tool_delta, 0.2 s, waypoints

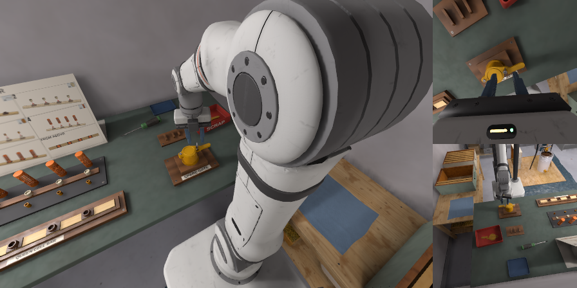R -75 431 424, 0 100 0, 99 0 12, 35. Camera 562, 0 73 68, 100 0 0

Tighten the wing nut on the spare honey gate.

R501500500500500500500
